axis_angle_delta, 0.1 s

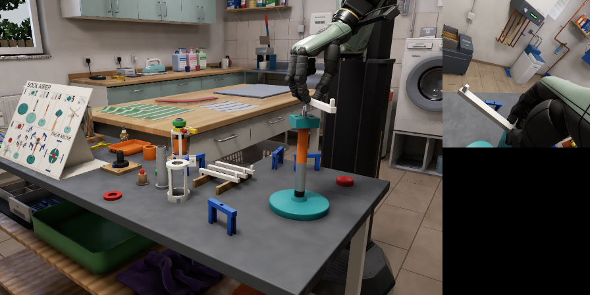R 713 274 288, 7 -2 -100, 81 -58 6, 6, tips 20 43 148, 30 69 149, 8 68 149, -14 51 68. Base. Camera 1409 693 402, -67 -68 -28, -71 70 0

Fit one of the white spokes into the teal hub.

position: 0.0 -0.1 -0.3; rotation: 0.70 0.40 -0.59 0.2; gripper: 0.0; thumb: 0.2 2.2 -0.8; index: -0.2 -1.1 -0.4; middle: -0.1 -1.1 -0.5; ring: 0.0 0.1 -0.1
base: 0.0 0.0 0.0
